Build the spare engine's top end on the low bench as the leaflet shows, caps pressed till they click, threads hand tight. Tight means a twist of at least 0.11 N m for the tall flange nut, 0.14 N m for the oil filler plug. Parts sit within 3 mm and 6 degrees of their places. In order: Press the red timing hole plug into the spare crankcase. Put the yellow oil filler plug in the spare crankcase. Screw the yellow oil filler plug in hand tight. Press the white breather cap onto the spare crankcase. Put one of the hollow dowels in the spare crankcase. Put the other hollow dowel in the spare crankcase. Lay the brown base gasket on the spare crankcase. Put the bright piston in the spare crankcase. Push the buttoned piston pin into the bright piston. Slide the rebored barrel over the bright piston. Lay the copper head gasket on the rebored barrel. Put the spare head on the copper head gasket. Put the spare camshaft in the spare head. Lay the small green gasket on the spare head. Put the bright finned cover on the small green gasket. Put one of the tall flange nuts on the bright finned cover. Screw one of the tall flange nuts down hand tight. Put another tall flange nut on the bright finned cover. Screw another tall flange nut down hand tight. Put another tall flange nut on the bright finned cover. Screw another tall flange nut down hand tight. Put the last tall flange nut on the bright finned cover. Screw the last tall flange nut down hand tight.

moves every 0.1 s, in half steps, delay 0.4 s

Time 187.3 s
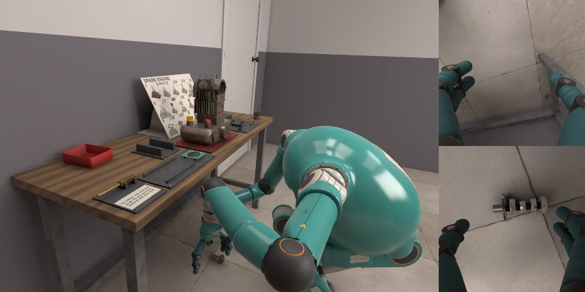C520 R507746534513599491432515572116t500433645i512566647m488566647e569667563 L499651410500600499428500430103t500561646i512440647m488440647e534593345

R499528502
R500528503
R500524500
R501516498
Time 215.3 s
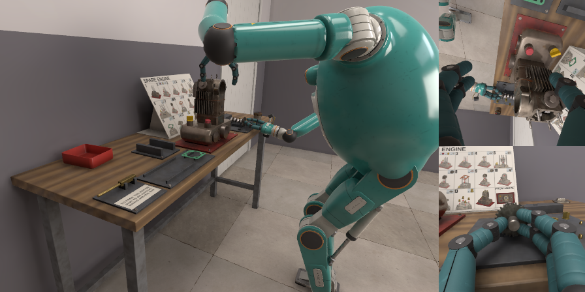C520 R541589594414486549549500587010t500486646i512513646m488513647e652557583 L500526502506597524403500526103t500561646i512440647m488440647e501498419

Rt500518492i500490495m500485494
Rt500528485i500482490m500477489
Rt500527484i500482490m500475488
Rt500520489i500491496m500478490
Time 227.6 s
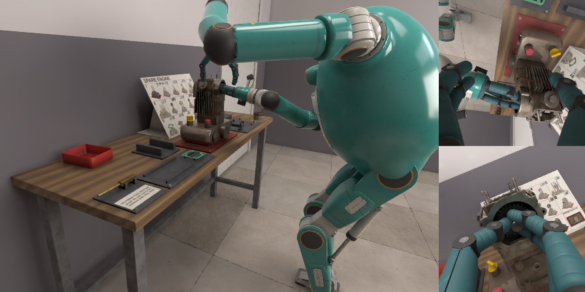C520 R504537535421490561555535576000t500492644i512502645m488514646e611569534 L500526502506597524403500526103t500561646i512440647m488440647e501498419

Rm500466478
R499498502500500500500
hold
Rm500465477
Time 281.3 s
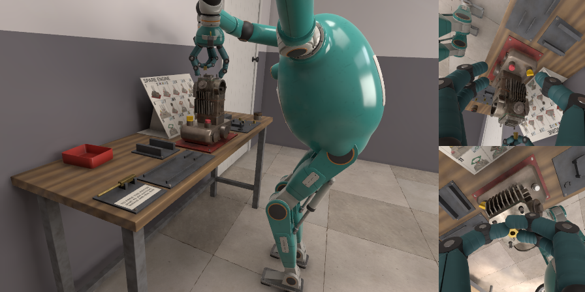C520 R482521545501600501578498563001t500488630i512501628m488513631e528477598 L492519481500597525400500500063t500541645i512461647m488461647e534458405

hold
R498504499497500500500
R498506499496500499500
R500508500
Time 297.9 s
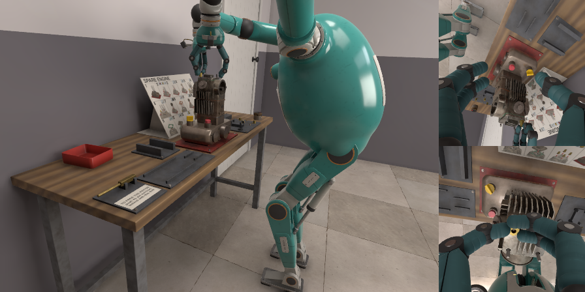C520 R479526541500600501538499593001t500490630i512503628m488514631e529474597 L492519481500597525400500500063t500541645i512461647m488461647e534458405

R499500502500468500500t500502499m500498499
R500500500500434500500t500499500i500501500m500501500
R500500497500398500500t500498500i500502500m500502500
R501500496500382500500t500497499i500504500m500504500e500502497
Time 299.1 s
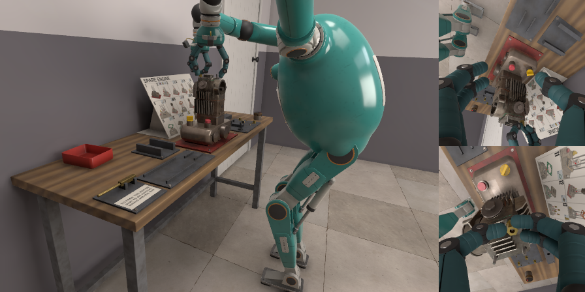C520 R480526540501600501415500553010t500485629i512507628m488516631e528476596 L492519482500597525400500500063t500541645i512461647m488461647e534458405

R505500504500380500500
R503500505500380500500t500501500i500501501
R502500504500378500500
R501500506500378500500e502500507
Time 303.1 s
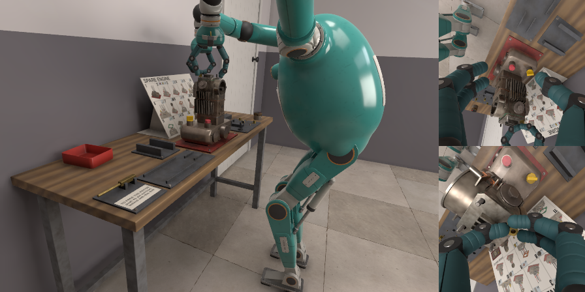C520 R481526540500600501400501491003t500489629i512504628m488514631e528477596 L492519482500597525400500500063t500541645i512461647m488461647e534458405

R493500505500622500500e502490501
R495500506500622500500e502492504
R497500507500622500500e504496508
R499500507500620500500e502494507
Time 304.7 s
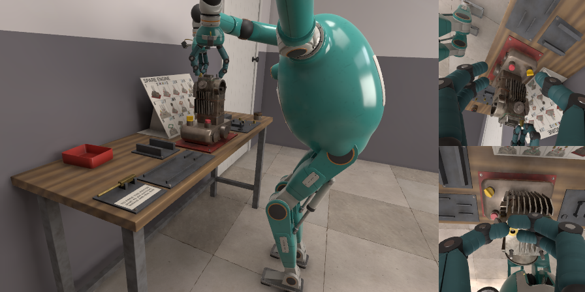C520 R479525541500600501519500598003t500488630i512504628m488513631e528475596 L492519482500597525400500500063t500541645i512461647m488461647e534458405

R504500495500380500500i500505501
R505500497500378500500i500505502e500500500
R507500498500378500500i500505502
R506498499500380500500
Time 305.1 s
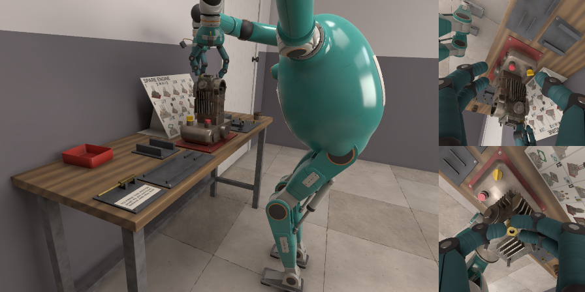C520 R479526540500600501437500578009t500485630i512507628m488516631e528476596 L492519482500597525400500500063t500541645i512461647m488461647e534458405

R506500502500378500500i500502501
R505500504500378500500e501500506
R505500504500380500500i500501501
R505500504500380500500t500501500
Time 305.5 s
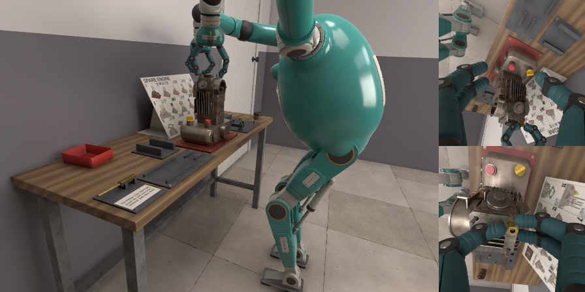C520 R481526540501600501400501499011t500485630i512512630m488514631e528477596 L492519482500597525400500500063t500541645i512461647m488461647e534458405

R502500504500380500500
R501500506500378500500e502498507
R501500506500378500500
R499500507500378500500
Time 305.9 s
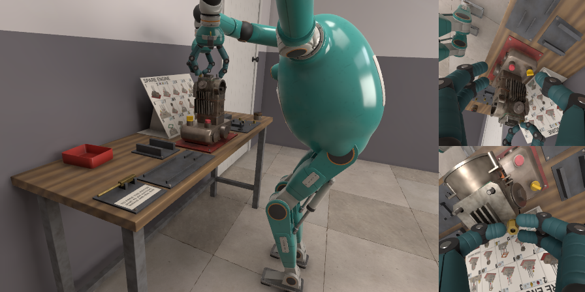C520 R482525540500600501438501422012t500485630i512513630m488514631e528478597 L492519482500597525400500500063t500541645i512461647m488461647e534458405

R498502506501380498500
R496500505500380500500e500498500
R495500503500378500500m500499500
R495498503500378500500
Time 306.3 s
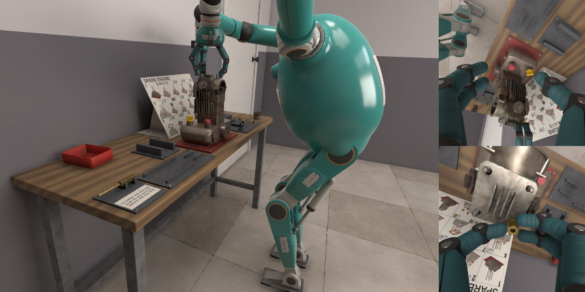C520 R482526542500600501523501403011t500485630i512513631m488514631e528478599 L492519482500597525400500500063t500541645i512461647m488461647e534458405

R494500501500378500500
R493500499500380500500
R496502499500388500500e500496497
R497500500500428500500
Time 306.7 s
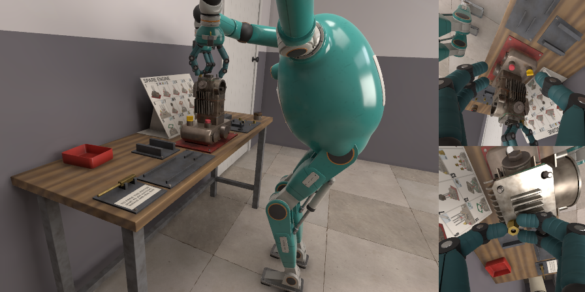C520 R481526542500600501585501447011t500485630i512513631m488514631e528478599 L492519482500597525400500500063t500541645i512461647m488461647e534458405

R497500500499472502500
hold
R500500500
Rt500504500i500496500
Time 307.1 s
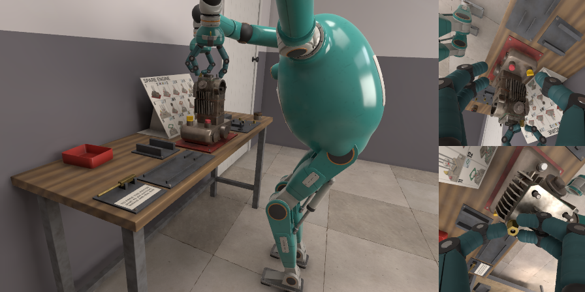C520 R480526542500600501597499526011t500485630i512513631m488514631e528479598 L492519482500597525400500500063t500541645i512461647m488461647e534458405

R500500500500504500500t500505500i500495500
R500500500501508498500i500495500
R500500500501512498500t500499500i500495500
R503500500500524500500i500495500
R504502501500562500500t500501499i500499499m500498499
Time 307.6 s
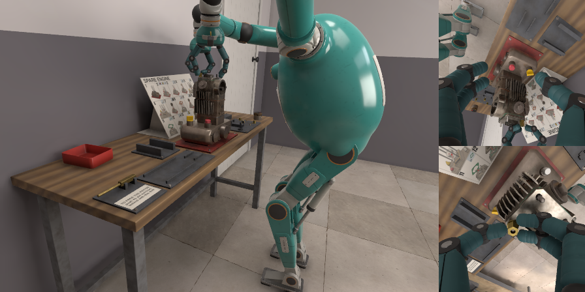C520 R480525542500600501595500531009t500487630i512512631m488514631e528479598 L492519482500597525400500500063t500541645i512461647m488461647e534458405

R504502501500600500500t500504498i500500498m500497498
R506500499500616500500
R507500498500620500500i500499499m500496498e500494503
R507500498500620500500t500504498
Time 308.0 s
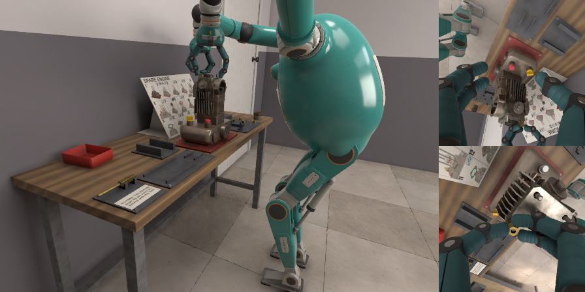C520 R480525542500600501598500521005t500488630i512507631m488514631e528479598 L492519482500597525400500500063t500541645i512461647m488461647e534458405

R505500497500620500500t500504498i500498500m500496499
R504500495500622500500t500505497m500495498
R502500494500622500500t500505497i500498499e499494494
R501500493500622500500t500506496i500498499m500494497
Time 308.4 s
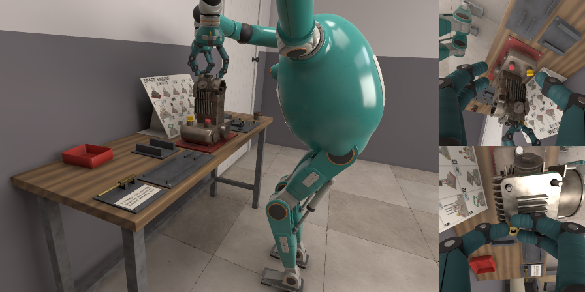C520 R481526542500600501583501445004t500489629i512506629m488513630e528479599 L491519482500597525400500500063t500541645i512461647m488461647e534458405

R498500493500622500500
R498502493500620500500m500493497e499496494
R497502495500620500500
R494502495500622500500
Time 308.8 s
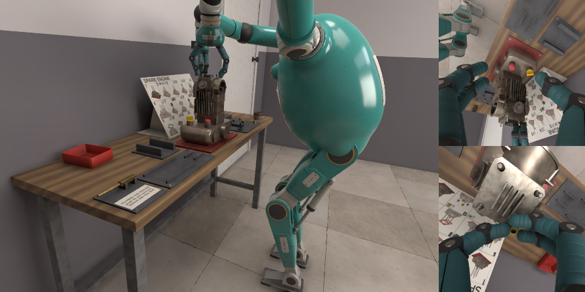C520 R482526542500600501509501400003t500489629i512505629m488514631e528478598 L492519482500597525400500500063t500541645i512461647m488461647e534458405

R494502495500622500500e499496494
R493502497500622500500e501494496
R493502499500622500500e499496494
R492502501500620500500
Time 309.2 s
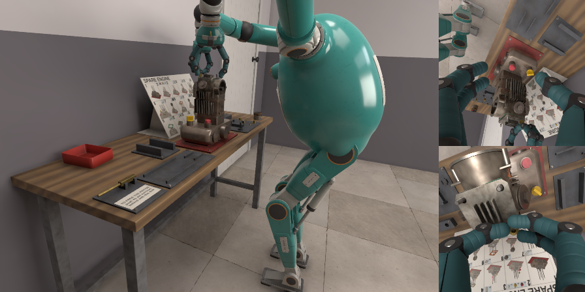C520 R482525540500600501421501439002t500489629i512503628m488513630e528477597 L492519482500597525400500500063t500541645i512461647m488461647e534458405

R493502502500622500500
R492502504500622500500e502494501
R493502505500620500500e502492504
R495502506500620500500e502494504
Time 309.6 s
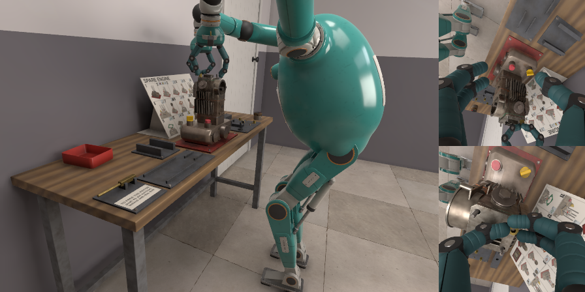C520 R481525540500600501401500512002t500489629i512503628m488513631e528476596 L492519482500597525400500500063t500541645i512461647m488461647e534458405

R497502507500620500500
R498502509500622500500
R499502507500614500500
R501502506500572500500
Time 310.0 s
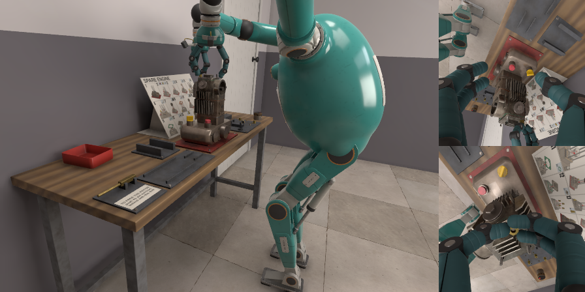C520 R479526540500600501457500590002t500489629i512503628m488513630e528475596 L492519481500597525400500500063t500541645i512461647m488461647e534458405

R500502503500526500500
hold
hold
R499500502500488500500t500503498m500497499
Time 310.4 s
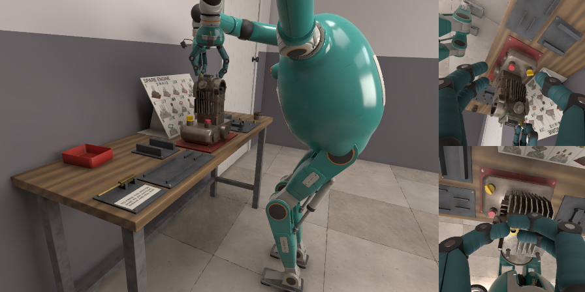C520 R479525541500600500531500595002t500489629i512503628m488513631e528475596 L492519481500597525400500500063t500541645i512461647m488461647e534458405

R500500500500470500500t500501500m500499500
R501500498502434501500t500498500i500502500m500502500e500496497
R501500496500398500500t500497500i500503500m500503500
R502500494500380500500t500497499i500504500m500504500
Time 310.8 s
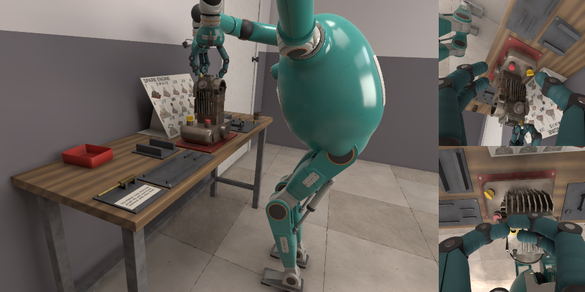C520 R479525541500600500543500591002t500489629i512503628m488513631e528475597 L492519481500597525400500500063t500541645i512461647m488461647e534458405

R504502495500378500500t500498500m500501500
R504500495500380500500i500506501m500498500e500500500
R504500495500380500500i500506502
R505498497500380500500
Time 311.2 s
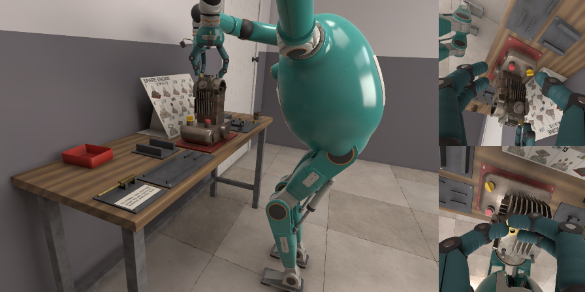C520 R479525541500600501499499600005t500487630i512504628m488514631e528475596 L491519482500597525400500500063t500541645i512461647m488461647e534458405

R507498498500378500500i500503502
R506500499500378500500i500502501e502500504
R504500501500378500500
R505500504500378500500
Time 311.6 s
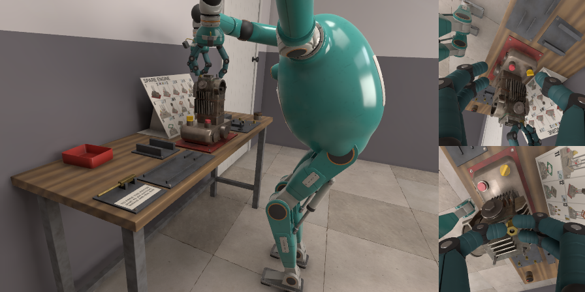C520 R480526540500600501415500553010t500485630i512511629m488514631e528477596 L492519482500597525400500500063t500541645i512461647m488461647e534458405

R505502504500380500500
R505500504500380500500e501500506
R503500505500378500500
R501500506500378500500
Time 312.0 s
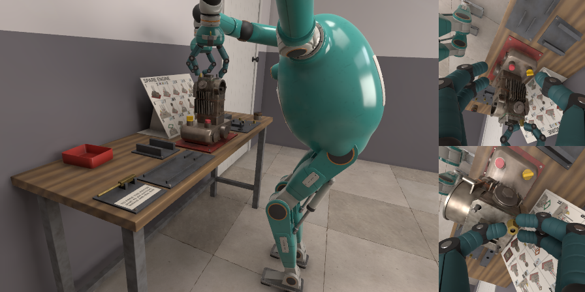C520 R481525540500600501406501466011t500485630i512513630m488514631e528477597 L492519482500597525400500500063t500541645i512461647m488461647e534458405

R499502507500378500500
R498500506500378500500e500498503
R498498506500378500500
R496498505500380500500
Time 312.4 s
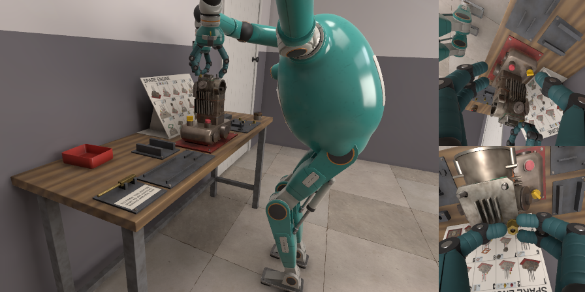C520 R482525541500600501457501410011t500485630i512513630m488514631e528478598 L492519482500597525400500500063t500541645i512461647m488461647e534458405

R496500505500380500500
R496500502500378500500e500498497
R494502501502378501500
R493500499502380501500
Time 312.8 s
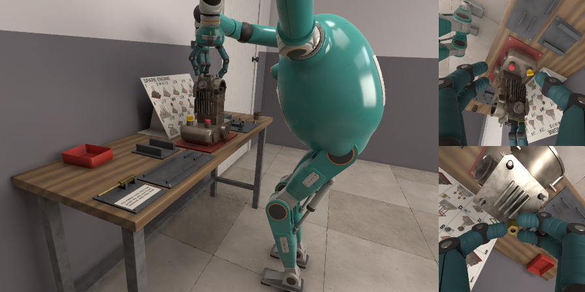C520 R481525542500600501553501415011t500485630i512513630m488514631e528479599 L492519482500597525400500500063t500541645i512461647m488461647e534458405

R494500498500388500500
R496500499500428500500
R500502500500472500500
hold
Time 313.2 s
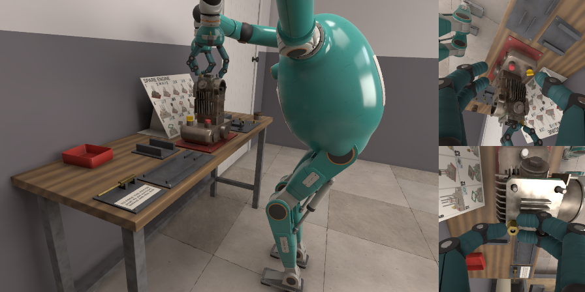C520 R481525543500600501597501477011t500485630i512513630m488514631e528479598 L492519482500597525400500500063t500541645i512461647m488461647e534458405

hold
R500500500500504500500t500505500i500496500m500496500
R499500502500508500500i500495500m500495500
R500500500500514500500t500505500i500495500m500495500
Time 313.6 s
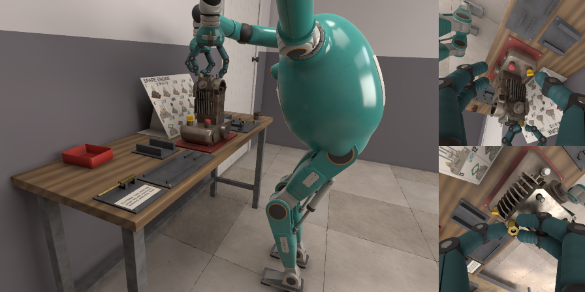C520 R480526542500600501595500531011t500485630i512513630m488514631e528480597 L492519482500597525400500500063t500541645i512461647m488461647e534458405

R502500501500526500500t500499500i500495500m500500499e500492503
R502502501500562500500i500495500
R504502501500598500500t500502498i500500499m500497498
R506500499500616500500t500504498i500500499m500495499
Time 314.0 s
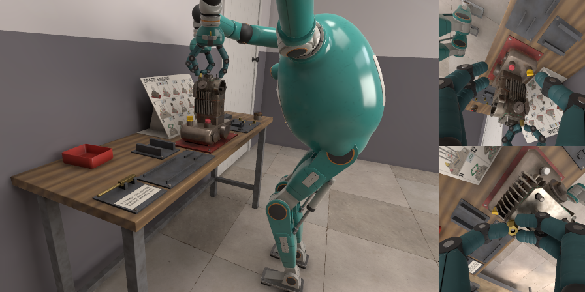C520 R480525542500600501596500528006t500488630i512510631m488513632e528480598 L492519482500597525400500500063t500541645i512461647m488461647e534458405

R506500499500622500500t500504498m500495499e500496503
R504502498500622500500i500499499m500494497
R504502495500622500500t500505497
R502500494500620500500i500498499m500493497e499496494
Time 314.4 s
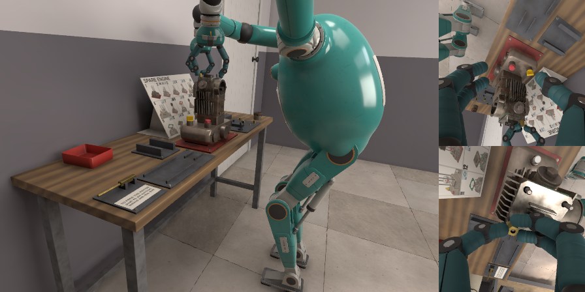C520 R481525543500600501597501475005t500488630i512506630m488513631e528479598 L492519482500597525400500500063t500541645i512461647m488461647e534458405

R502500494500622500500t500506496
R499500494500622500500m500492496
R499502494500620500500e501496498
R497502495500620500500t500507496i500498499m500491496
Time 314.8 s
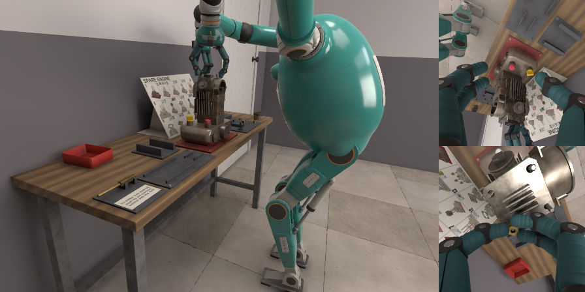C520 R482525542500600501551501414004t500488630i512506629m488513631e528479599 L492519482500597525400500500063t500541645i512461647m488461647e534458405

R497500495500622500500
R495500496500622500500
R494502498500620500500e501494496
R494502498500622500500
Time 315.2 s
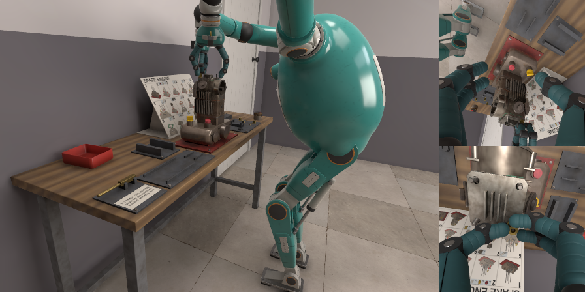C520 R482525541500600501455501410004t500488630i512505629m488513632e528477597 L492519482500597525400500500063t500541645i512461647m488461647e534458405

R493502499500622500500
R492502501500622500500
R493502502500620500500e502496501
R493500505499622502500
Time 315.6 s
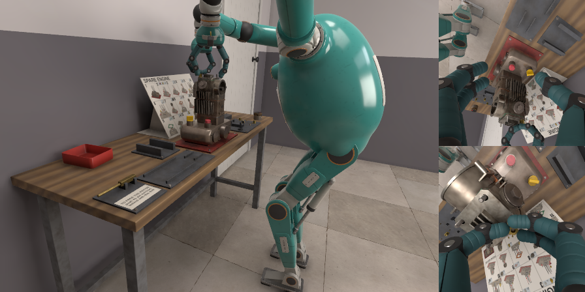C520 R481525540500600501405501468003t500489630i512503628m488513632e528477596 L492519482500597525400500500063t500541645i512461647m488461647e534458405

R493500505500622500500
R495500506500620500500e500492500
R497500507500620500500e502490504
R499500507500622500500e502494507
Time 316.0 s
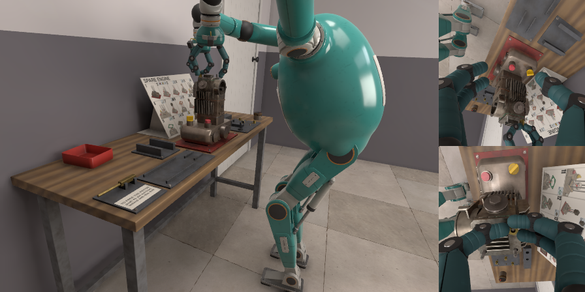C520 R480525540500600501422500563003t500489630i512503628m488513632e528476596 L492519482500597525400500500063t500541645i512461647m488461647e534458405

R499502507500614500500
R499500504500572500500
R500500503500528500500
hold
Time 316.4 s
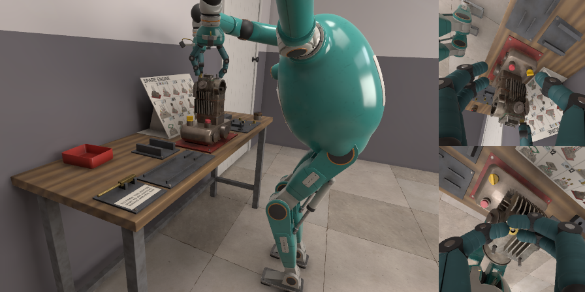C520 R479525541500600501500499600003t500488630i512503628m488513632e528475596 L492519481500597525400500500063t500541645i512461647m488461647e534458405

hold
R500500500500488500500t500505497m500493496
R500500500500470500500t500502499m500497499
R500500497500434500500t500499500i500501500m500501500
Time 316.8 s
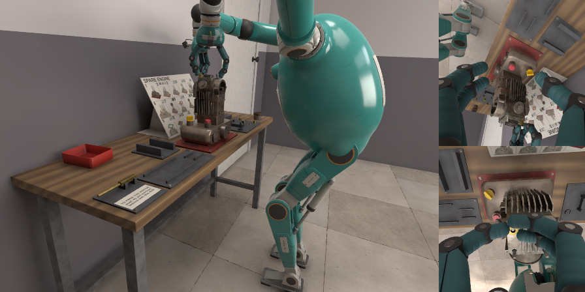C520 R479525541500600501543499590003t500489630i512503628m488513632e528475597 L492519481500597525400500500063t500541645i512461647m488461647e534458405

R501500496500402500500t500498500i500502500m500503500e500502497
R502502494500388500500t500496500i500504500m500505500
R502500494500384500500t500496500i500504500m500503500
R504500495500382500500t500498500i500506501m500501500e498500496
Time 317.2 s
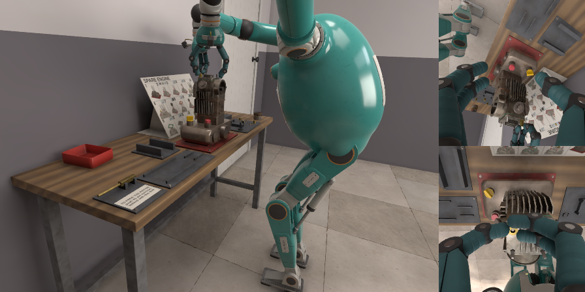C520 R479525541500600501533499594002t500488630i512503628m488513632e528475597 L492519482500597525400500500063t500541645i512461647m488461647e534458405

R504500495500384500500i500506502m500498500
R505500497500384500500t500501499i500505502m500498499
R507500498500382500500
R504500501500382500500i500502501e502502507
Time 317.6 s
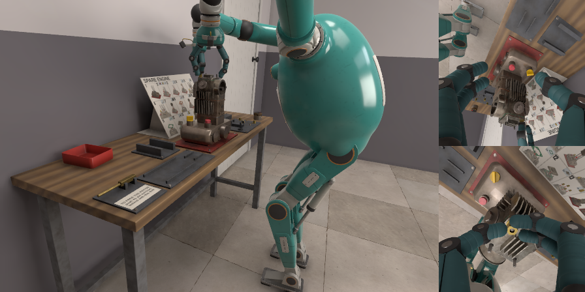C520 R479526540500600501458499591009t500485630i512506628m488516632e528476596 L492519482500597525400500500063t500541645i512461647m488461647e534458405

R504500501500384500500
R504500501500384500500
R506498502500382500500e501500506
R505500504500384500500
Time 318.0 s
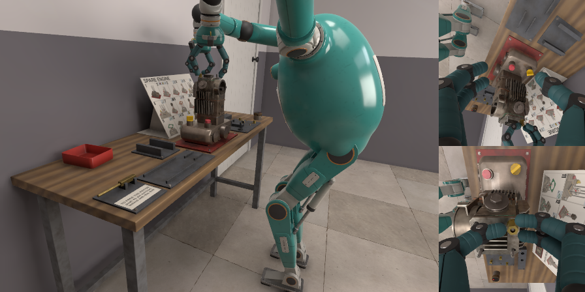C520 R480526540500600501404500527011t500485630i512512630m488515631e528477596 L492519482500597525400500500063t500541645i512461647m488461647e534458405

R503500505500384500500
R502500507501384498500
R501500506501384498500m500499500e502500504
R499500504500382500500i500501500
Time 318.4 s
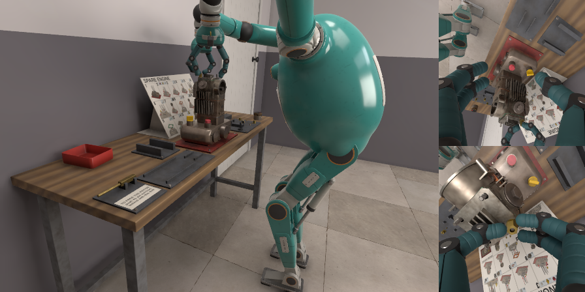C520 R481525540500600501424501435011t500485629i512513630m488514631e528477597 L492519482500597525400500500063t500541645i512461647m488461647e534458405

R498500506500384500500
R498502506500384500500e500500503
R496500505500390500500
R497498503500430500500
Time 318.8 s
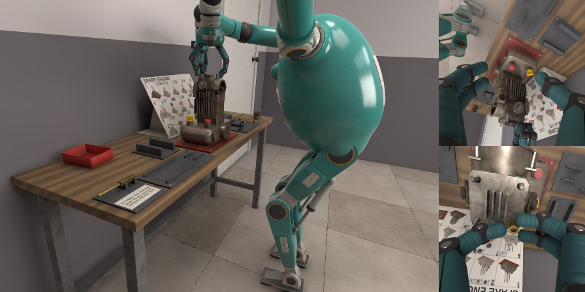C520 R482525541500600501488501401011t500485629i512513630m488514631e528478598 L492519482500597525400500500063t500541645i512461647m488461647e534458405

hold
hold
R498500499500500500500
hold
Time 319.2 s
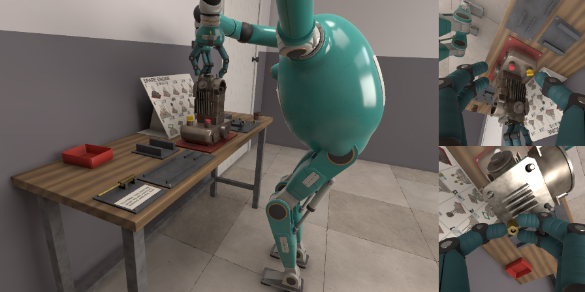C520 R481525542500600501571501430011t500485629i512514630m488514631e528479599 L492519482500597525400500500063t500541645i512461647m488461647e534458405

R500500500
Rt500504500i500496500m500496500
R500500500500504500500t500505500i500495500m500495500
R500500500500508500500m500499500
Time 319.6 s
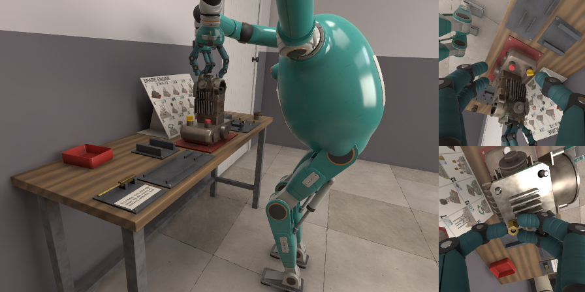C520 R481525542500600501574501433011t500485629i512514630m488514631e528479598 L492519482500597525400500500063t500541645i512461647m488461647e534458405

R500502500500514500500t500501500i500495500m500500499
R500502500500522500500t500499500i500495500
R501502498500552500500i500495500
R503502497500580500500t500506496i500497497m500494497
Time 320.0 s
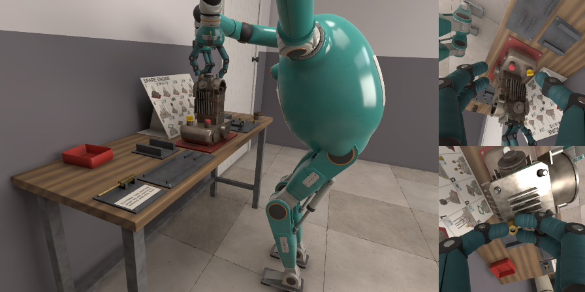C520 R481525542500600501573501432006t500488630i512510630m488512632e528479598 L492519482500597525400500500063t500541645i512461647m488461647e534458405

R503500497500594500500t500513492i500493494m500488494e500494500
R503500497500598500500t500518487i500489491m500483490
R501500496500598500500i500491494
R501500493500596500500t500518486i500494497m500481489
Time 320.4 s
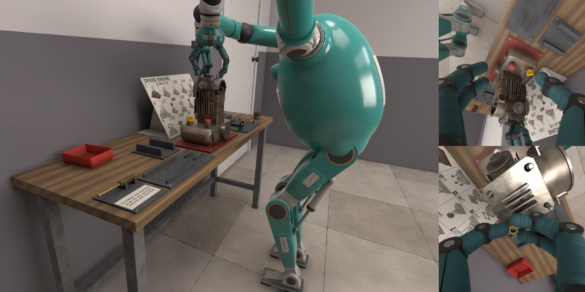C520 R481526542500600501551501414004t500488630i512505630m488514631e528479598 L492519482500597525400500500063t500541645i512461647m488461647e534458405

R498500493500598500500i500495498m500480489
R498500493500596500500e499494492
R497502495500582500500t500519486i500495497
R497502495500568500500
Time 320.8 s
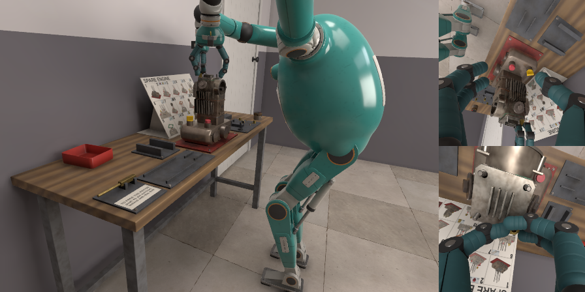C520 R482526541500600501474501404000t500489630i512499625m488514631e528478598 L492519482500597525400500500063t500541645i512461647m488461647e534458405

R495502496500560500500
R495502496500558500500
R495502496500560500500e501494498
R494502498500560500500i500494496m500479488
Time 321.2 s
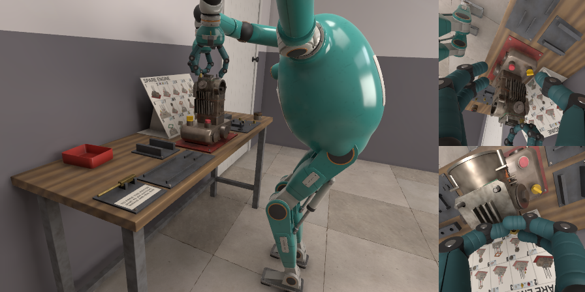C520 R482525540500600501422501437000t500490630i512498626m488515632e528478597 L492519482500597525400500500063t500541645i512461647m488461647e534458405

R494502498500558500500
R494502498500558500500
R493502499500560500500
R494502501500560500500
